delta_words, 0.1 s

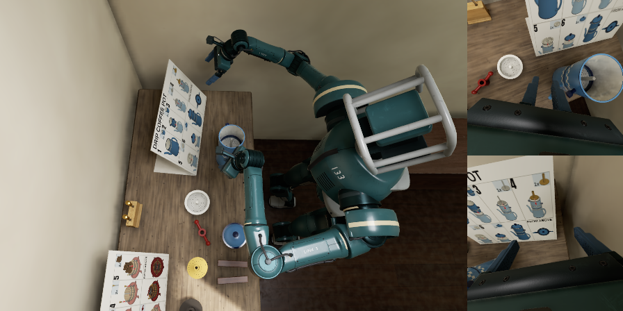R -46 1003 788, -57 82 -4, -6 1 100, 110. L 25 1014 371, -39 89 25, 53 0 85, 26. Base. Camera 1250, 6 93 37, 100 -6 0

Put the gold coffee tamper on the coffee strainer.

R right 0 tipaway 0 L left 13 down 14 near 53 tipnear 1 ccw 6 tipright 1
